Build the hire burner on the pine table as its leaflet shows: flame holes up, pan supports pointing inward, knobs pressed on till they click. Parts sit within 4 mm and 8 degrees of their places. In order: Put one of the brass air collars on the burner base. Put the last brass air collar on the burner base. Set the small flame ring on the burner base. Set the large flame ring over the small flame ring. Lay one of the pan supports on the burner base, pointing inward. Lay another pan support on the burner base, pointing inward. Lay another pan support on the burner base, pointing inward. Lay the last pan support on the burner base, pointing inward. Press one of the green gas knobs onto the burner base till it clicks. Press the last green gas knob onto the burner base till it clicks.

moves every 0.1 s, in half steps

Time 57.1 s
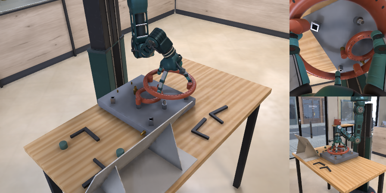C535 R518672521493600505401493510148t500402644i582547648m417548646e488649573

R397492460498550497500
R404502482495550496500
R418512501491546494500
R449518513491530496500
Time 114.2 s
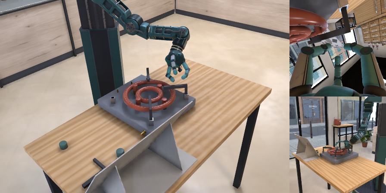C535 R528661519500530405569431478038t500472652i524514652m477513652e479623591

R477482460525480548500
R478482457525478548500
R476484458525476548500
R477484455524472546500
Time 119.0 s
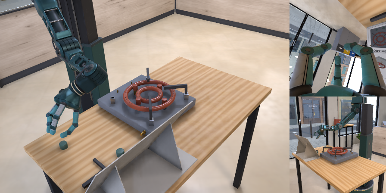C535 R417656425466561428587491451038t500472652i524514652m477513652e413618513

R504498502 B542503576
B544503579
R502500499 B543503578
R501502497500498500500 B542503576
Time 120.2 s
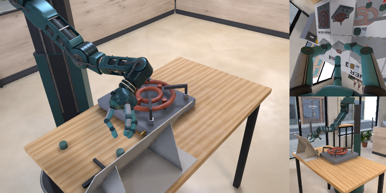C535 R474655420500560420599491494038t500472652i524514652m477513652e433618497

hold
R500500500
hold
hold
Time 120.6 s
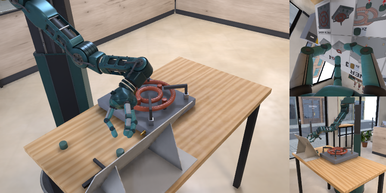C535 R474655420500560420599491494038t500472652i524514652m477513652e433618497

hold
hold
R492508503508494505500
R485518502518488510500
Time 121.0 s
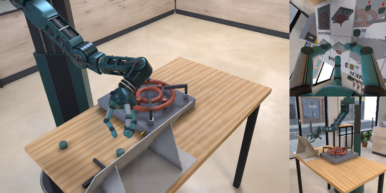C535 R473657421501563423600494496038t500472652i524514652m477513652e433619497

R473530503527480516500
R466536502534474521500
R463540504539470521500
R465540505539470521500
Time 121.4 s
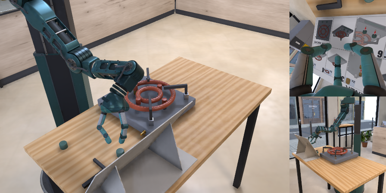C535 R467663422504578438599505512038t500472652i524514652m477513652e428623495

R464540506538468519500
R464540506538466519500
R463540504538464516500
R464540506537464514500
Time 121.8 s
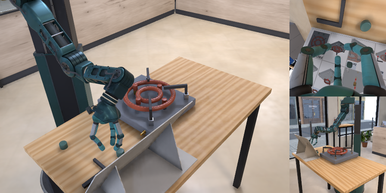C535 R459673424504594466591511541038t500472652i524514652m477513652e422625492

R462542507536464513500
R464546506536462513500
R464552506537462510500
R467556507536464508500
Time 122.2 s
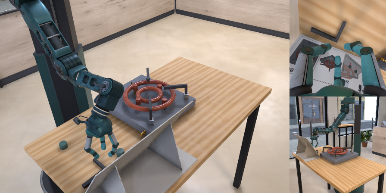C535 R451684426501600493575504566038t500472652i524514652m477513652e418626489

R477552505524478504500
R489540502510490501500
R496522500
hold
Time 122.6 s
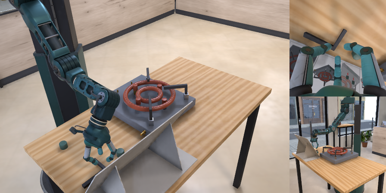C535 R449691426500600501570499571038t500472652i524514652m477513652e416626486

hold
hold
R504518500
R508534497498502501500
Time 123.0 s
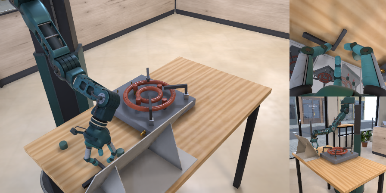C535 R449692426500600500570500571038t500472652i524514652m477513652e416625486

R506542499
R503538501
R500528500
R500516500
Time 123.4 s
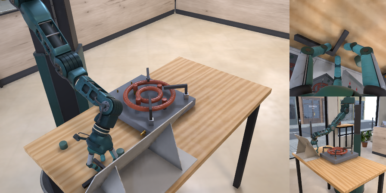C535 R450700426500600500571500571038t500472652i524514652m477513652e419622484

R499508498
hold
hold
Rm499501500
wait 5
Rt500505500i496498500m504498500
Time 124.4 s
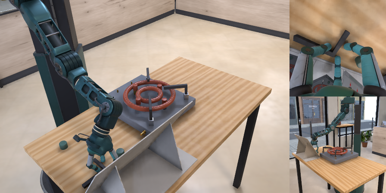C535 R450701426500600499571500571039t500472652i524514652m476514652e419622484

Rt500511500i491495500m509495500
Rt500511500i490494500m510494500
Ri493496500m507496500
Rt500506497i492495496m508495496
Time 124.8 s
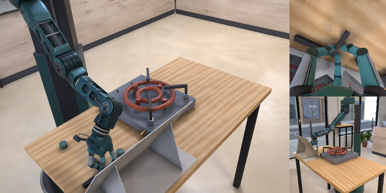C535 R450701426500600499571500571019t500482653i515509652m485509652e419622484

Rt500515491i481489487m519489487
Rt500525484i471483476m529483476
Rt500526483i474485479
R499488498t500531481i480488485m520488485
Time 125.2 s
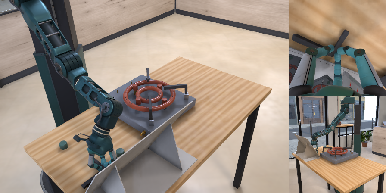C535 R450701426500600500571500571005t500481652i506504646m494504646e419622484

R500468500500502500500t500530482i482488486m518488486
R503454505499514498500i483488487m518488487
R510456515500536496500i483488486m517488486
R511470521501552494500i483487486m517487486
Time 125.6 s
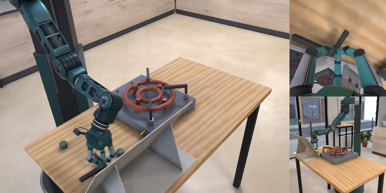C535 R451694428501600499579499562005t500481652i506503647m494503647e419623485

R515482524501556494500i483487486m516487486
R515490524501556494500t500529483i478487481m522487481
R515494524503558493500
R515494524504558495500
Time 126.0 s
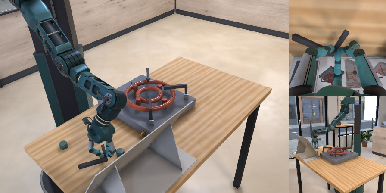C535 R454691432506600499597494525005t500481652i506503647m494503647e422619483

R515496524505558497500
R516496525505556497500
R514496527505558497500
R515496528506558499500
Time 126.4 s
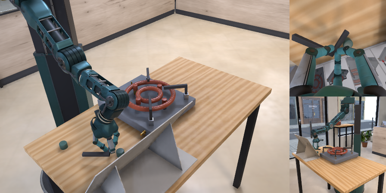C535 R457691438508600499598492484005t500481652i506503647m494503647e425614480

R516496525507558500500
R514496527507556500500
R514494527508556502500
R514494529509556504500
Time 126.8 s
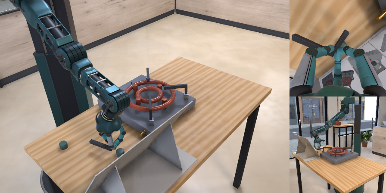C535 R460691444508600500584494446005t500481652i506503647m494503647e427608477

R514490529509558504500
R512494530512558504500
R510492531513556506500e511460476
R512490530514554508500e509460480
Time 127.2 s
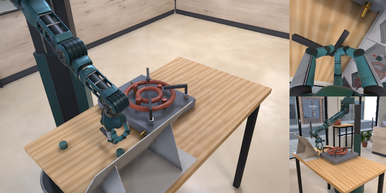C535 R463690449506600504559500419005t500481652i506503647m494503647e429603475

R508490532515554509500e501490490
R507490533519554512500e492506495
R507488533520554513500e491508496
R506488536521552515500e491508496
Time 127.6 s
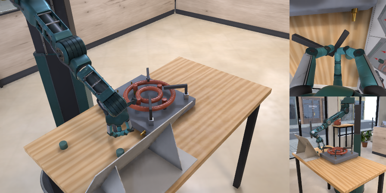C535 R465688457501599516518515403005t500481652i506503647m494503647e428602473

R506486536522550517500e488514500
R504486537523548518500e485520502
R502486537524548520500e487524501
R498486539528546522500e481530507
